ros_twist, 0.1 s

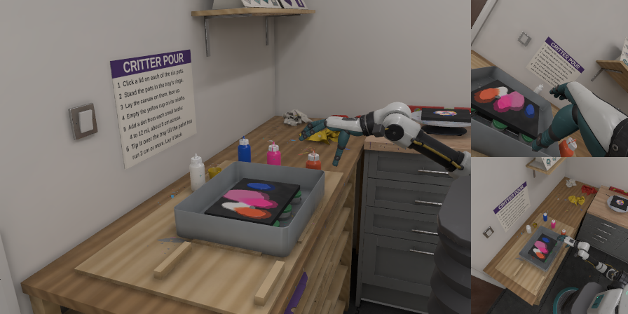R 509 -279 214, 57 9 -82, 81 12 57, 96, tips 15 -12 123, 21 106 124, 4 106 126, -12 107 122, -28 105 102. Base. Camera 75 756 568, 55 -78 -32, -83 -56 -4

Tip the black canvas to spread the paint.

twist: {linear: {x: 0.002, y: -0.003, z: -0.006}, angular: {x: 0.00, y: 0.00, z: 0.00}}
gripper: {position: 0.096}
thumb: {thumb_x: 0.000, thumb_y: 0.000, thumb_z: 0.000}
index: {index_x: 0.000, index_y: 0.000, index_z: 0.000}
middle: {middle_x: 0.000, middle_y: 0.000, middle_z: 0.000}
ring: {ring_x: 0.000, ring_y: 0.000, ring_z: 0.000}
little: {little_x: 0.000, little_y: 0.000, little_z: 0.000}
cmd_vel: {linear: {x: 0.000, y: 0.000}, angular: {z: 0.00}}
